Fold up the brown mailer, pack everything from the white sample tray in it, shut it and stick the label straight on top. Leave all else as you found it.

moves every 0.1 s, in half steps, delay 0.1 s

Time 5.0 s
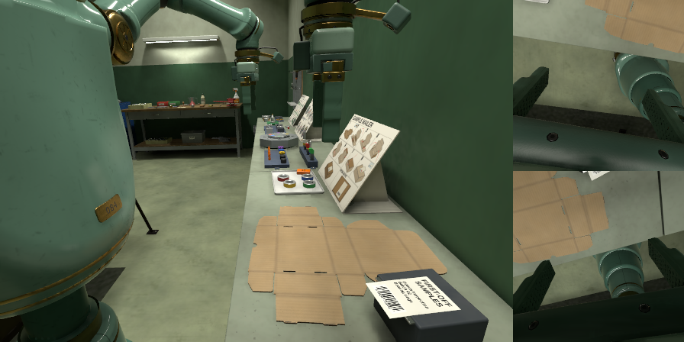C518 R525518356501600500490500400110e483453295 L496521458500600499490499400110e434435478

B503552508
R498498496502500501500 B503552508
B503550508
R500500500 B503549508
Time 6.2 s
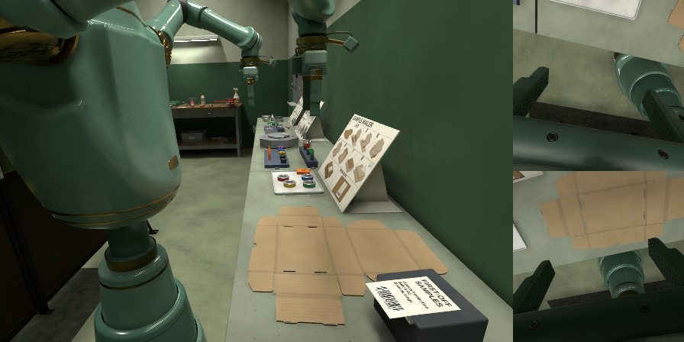C518 R533518420500600500496500400110e494453357 L497521520500600499497499400110e433435537

B501519503
B501514502
B501509501
B500504501
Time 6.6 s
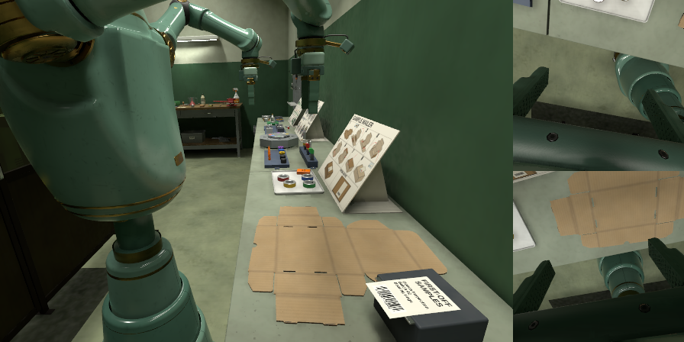C518 R534518428500600500497500400110e496453366 L497521529501600499498499400110e433435546

hold
hold
hold
hold
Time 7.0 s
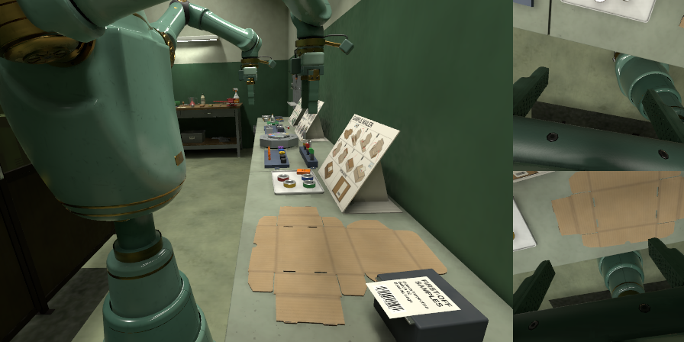C518 R533518429500600500497500400110e496453368 L496520529501600499498499400110e433435547

hold
R500502500
R501506498503502500500
R503516500506506499500
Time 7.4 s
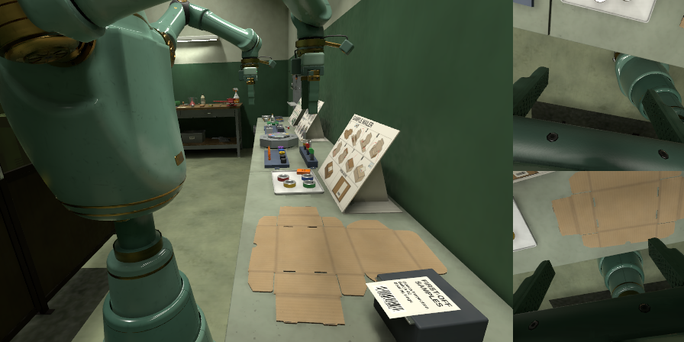C518 R534519429500600501497501400110e496453367 L497521529501600499498499400110e433435547

R506528502508512499500
R506538505511514499500e505518486
R508546506514518498500e505520481
R507556508518524499500e508532476
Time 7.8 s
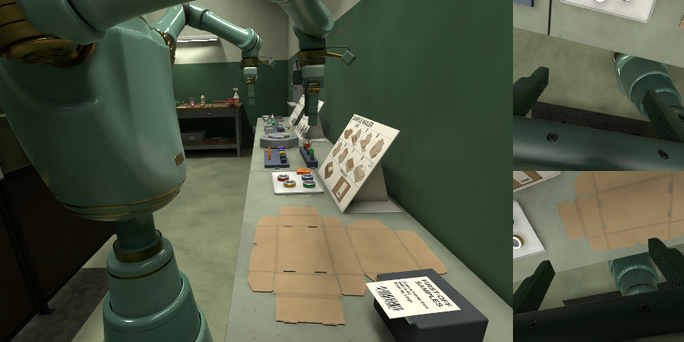C518 R535527430502600509486509401110e497458364 L497521529500600499498499400110e433435547

R504564508523528503500e509542469
R500570510528532504500e508544466
R495574514531536506500e505548461
R487578517534542511500e503556460
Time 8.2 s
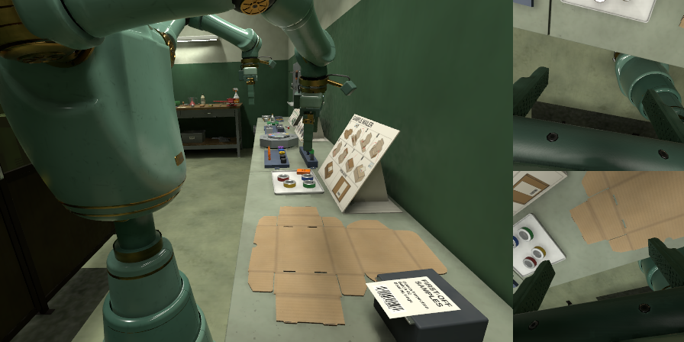C518 R535541432503596527463526411110e499467358 L497521529500600499498499400110e433434547

R479580517539546515500e502562458
R471578518543550520500e497566452
R464572517545554527500e491568450
R456568514548558532500e486572449
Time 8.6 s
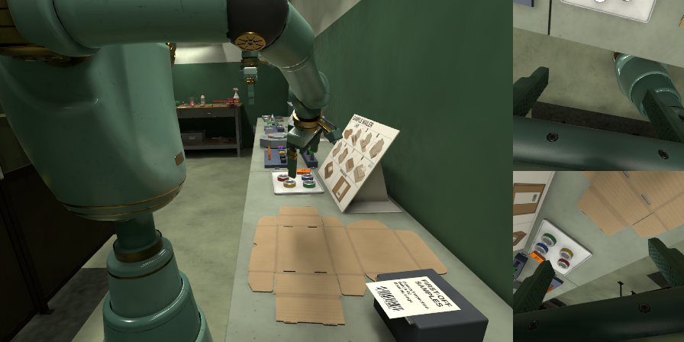C518 R531556436504587549435540435110e499477351 L497521529501600499498499400110e433435547

R450560512551560539500e480572447
R444552507551562545500
R442542500553562549500
R436532494555562553500
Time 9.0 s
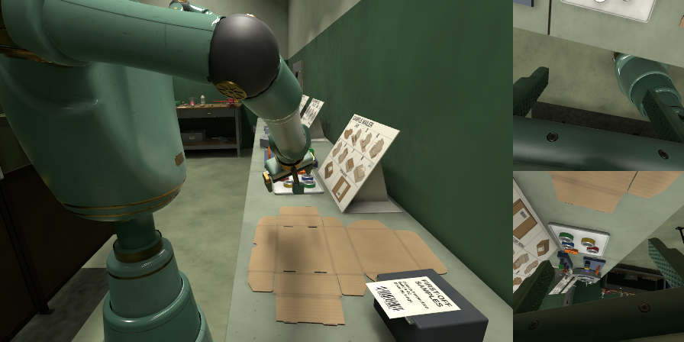C518 R519570438510562578404525493110e493496338 L497521529500600499498499400110e433435547

R437522484557562557500e456566449
R438514475556560558500e451564449
R437508467558558560500e445564450
R440500456558556560500e445556453
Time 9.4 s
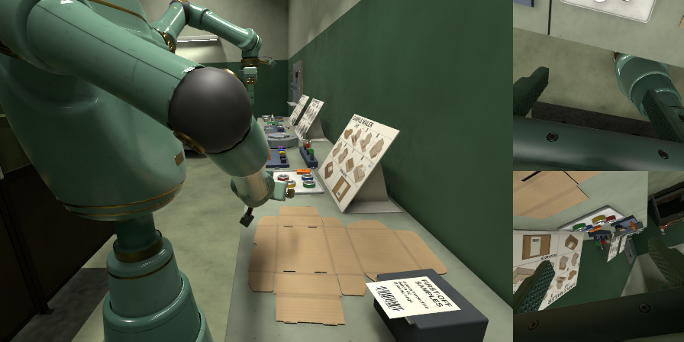C518 R506574433528535589410477537110e484509327 L497521529501600499498499400110e433435547

R442494448559554558500e443548456
R444492442557552554500e442542460
R448488437555548550500e443538463
R450486434551544545500e443532463
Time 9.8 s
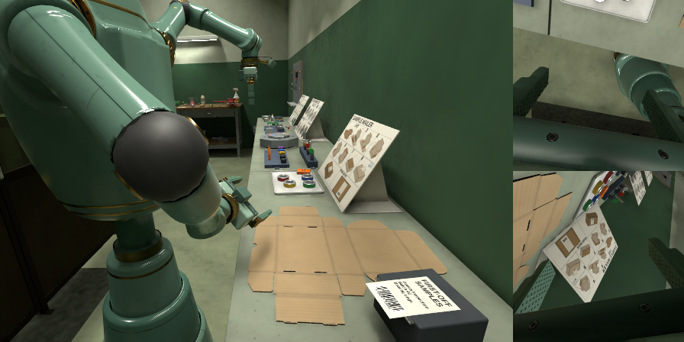C518 R495572422549517586442433546110e475516320 L497521529501600499498499400110e433434547

R454484432551542539500e444526467
R454484432547538534500e448522472
R456482436542534530500e452518473
R458482440539530525500e457514477
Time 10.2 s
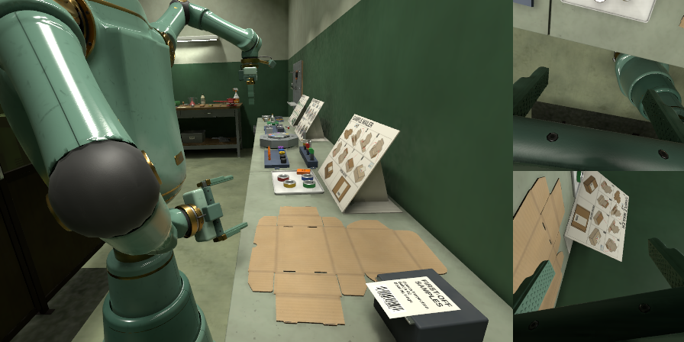C518 R484568406571505570481405526110e461522311 L496521529501600499498499400110e433435547

R464482445534528518500e461510482
R469482451529524515500e467508484
R473484459523518513500e473506486
R477488467518514509500e477504490
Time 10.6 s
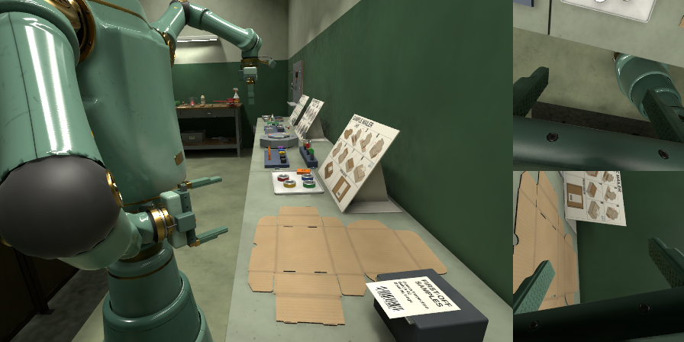C518 R477565395582501558497400507110e454524307 L496521529500600499498499400110e433435547

R484490478514512505500e482504494
R490494487510508503500e488504499
hold
R500500497
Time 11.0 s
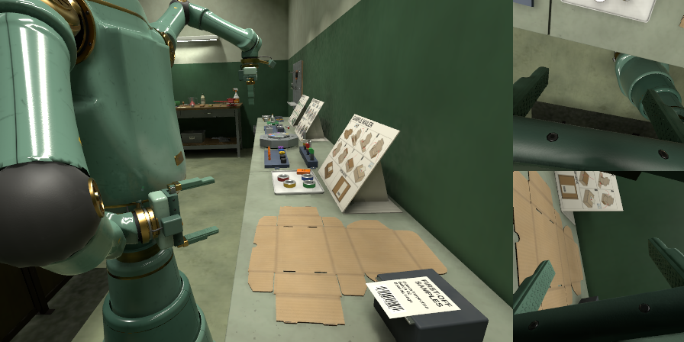C518 R475564392585500553500400500110e451524307 L496521529501600499498499400110e433434547

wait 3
L500500500
L502502501498500499500
L505508504497500498500
L507514508495500496500e495528516
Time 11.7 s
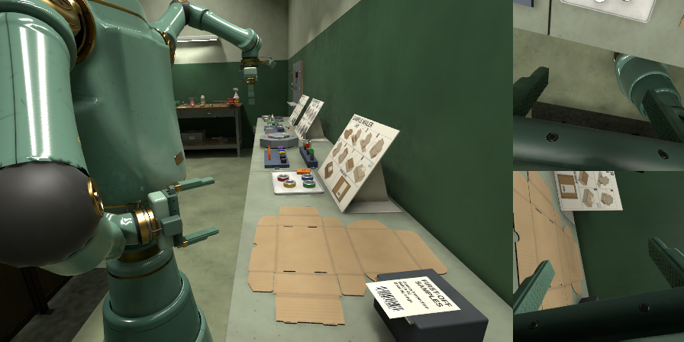C518 R475564391585500553500400500110e451524306 L497521529501600498498499400110e433436547

R499498502 L510522510495498496500e494542524
L513530513494498495500e495552526
L517538511492500494500e494562528
L520546510491500493500e496572528
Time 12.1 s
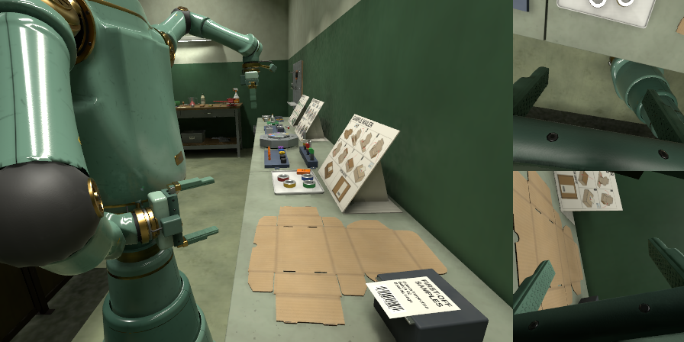C518 R475563392585500553500400500110e451524307 L499527531504600494498494400110e432447553

L524554506491500493500e498580526
L526564500489500491500e503592522
L527574491488498493500e504604518
L530580480486498495500e511612511
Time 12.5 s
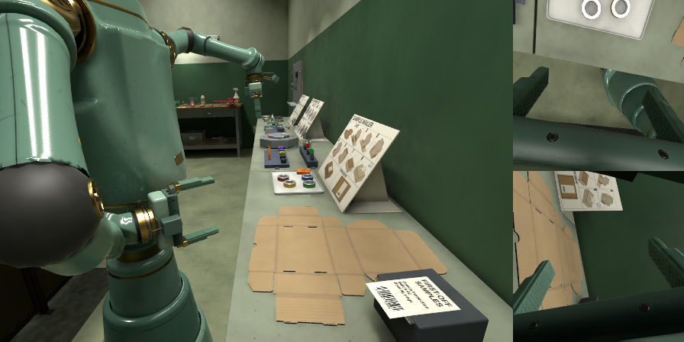C518 R475563391585500553500400500110e451524306 L504537532509599487498487401110e432461557

L533588464482496497500e521620499
L536592447480496500500e527620488
L539594427479496501500e540620475
L542596406478498503500e551618461
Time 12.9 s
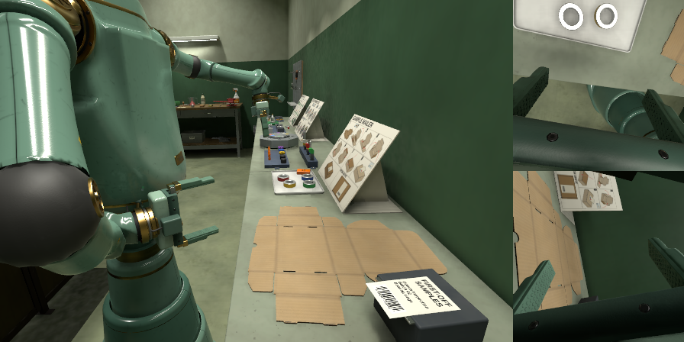C518 R475563392585500553500400500110e451524307 L511556525511596474499474403110e436486557

L544590385479502504500e558608448
L542582363481506505500e567602433
L541570349482510507500e571592421
L537558334484514505500e577578410
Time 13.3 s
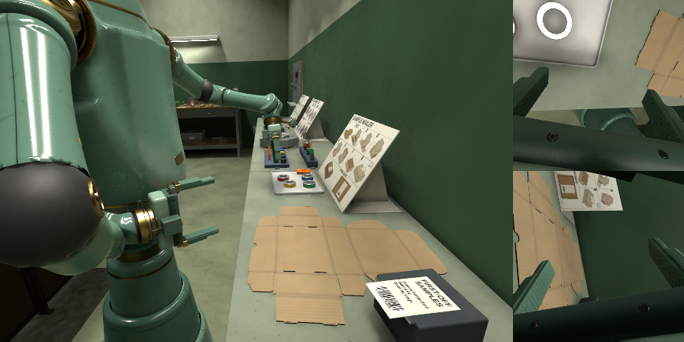C518 R475563392585500553500400500110e451524307 L521577497505590458499458409110e453515541

L533540326486518505500e580560403
L529524322489518507500e584544395
L521512322492518507500e582526391
L514500329496520505500e577512390
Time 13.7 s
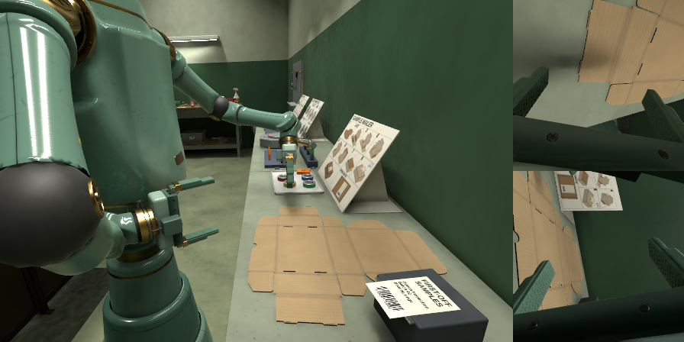C518 R475563392585500553500400500110e451524307 L528585459494586449490449415110e471525519

L508488342500522503500e570498393
L503482356502522501500e562488396
L499478370504520498500e552482404
L496478388508518496500e541478411
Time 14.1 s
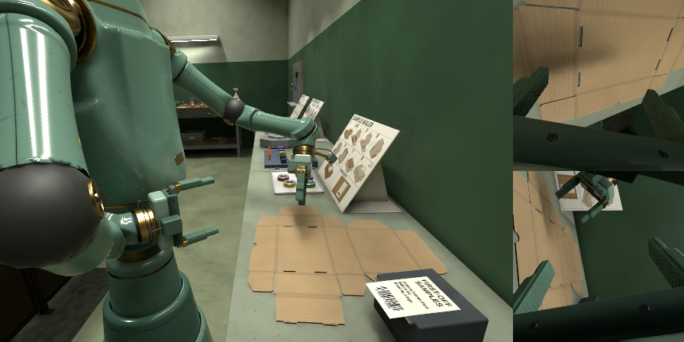C518 R475563391585500553500400500110e451524306 L530583427484586451477449417110e484523497

L495478405508516496500e532476419
L494478422506514495500e524474433
L494480440506512495500e519478446
L494484452505510494500e513482457
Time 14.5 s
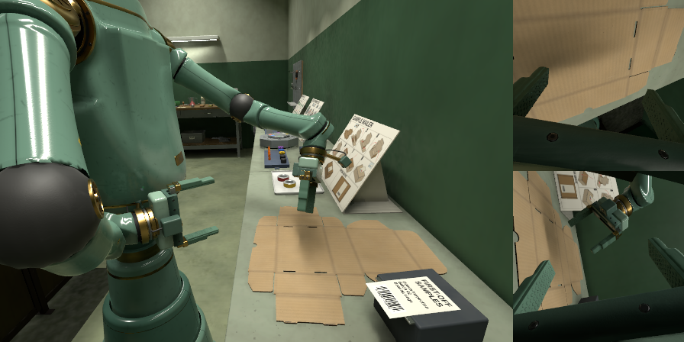C518 R475563391585500553500400500110e451524307 L529579409481589458467454418110e489519484

L496490466504508495500e508486471
L499492482
L498496493
hold
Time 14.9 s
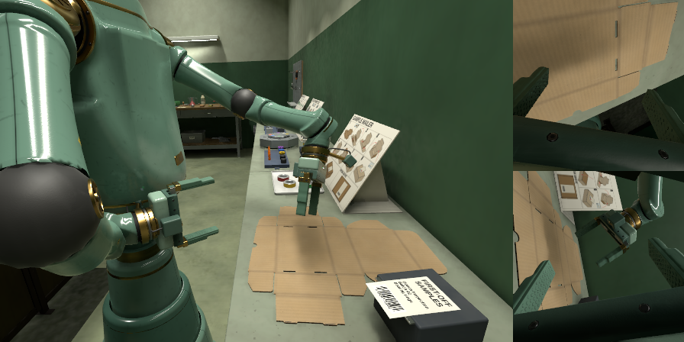C518 R475563391585500553500400500110e451524307 L528577401481591462461458418110e491516477

hold
hold
R500554497e477524510 L488546496
R498610496500500500480e466548532 L479588494501500498470
